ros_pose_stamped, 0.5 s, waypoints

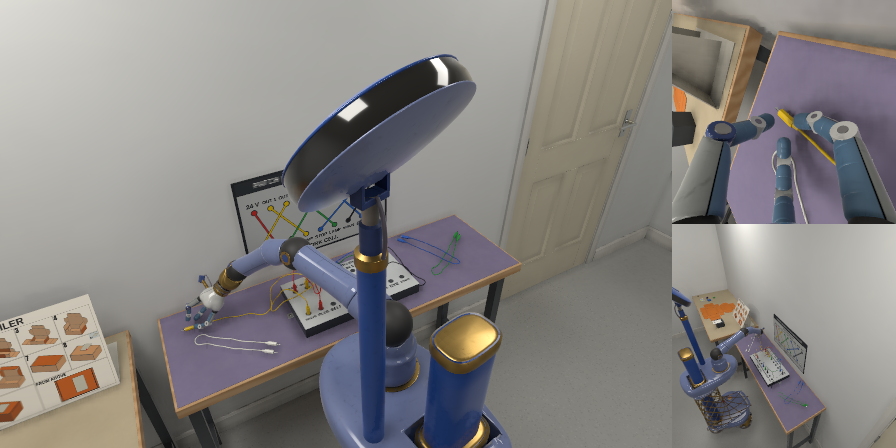R 694 353 38, 22 70 -68, -21 -65 -73, 27, tips 0 -21 146, 19 10 146, -19 11 147. Base. Camera -504 500 1157, 69 -44 -57, -57 -82 -6
pose: {position: {x: 0.6937, y: 0.3526, z: 0.0384}, orientation: {x: -0.906, y: 0.140, z: -0.058, w: 0.396}}
gripper: {position: 0.0266}
thumb: {thumb_x: 0.0000, thumb_y: -0.0212, thumb_z: 0.1464}
index: {index_x: 0.0186, index_y: 0.0104, index_z: 0.1462}
middle: {middle_x: -0.0186, middle_y: 0.0106, middle_z: 0.1467}
base: {forward: 0.0000, left: 0.0000, turn_left: 0.000}

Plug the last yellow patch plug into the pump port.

pose: {position: {x: 0.6967, y: 0.3681, z: 0.0172}, orientation: {x: -0.906, y: 0.137, z: -0.060, w: 0.396}}
gripper: {position: 0.0268}
index: {index_x: 0.0185, index_y: 0.0104, index_z: 0.1462}
middle: {middle_x: -0.0189, middle_y: 0.0113, middle_z: 0.1463}
base: {forward: 0.0000, left: 0.0001, turn_left: 0.000}
